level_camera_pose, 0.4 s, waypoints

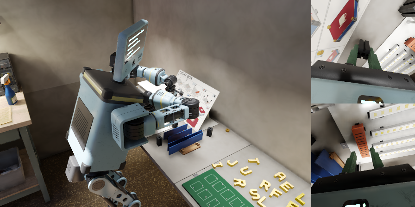R -3 919 1289, 22 97 13, -53 0 85, 38. L 108 903 1460, 0 100 0, -62 0 -78, 26. Base. Camera 1842, 0 51 86, 100 -1 0
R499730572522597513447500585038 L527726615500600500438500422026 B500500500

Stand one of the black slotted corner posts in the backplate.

L495711635500600500418500443000
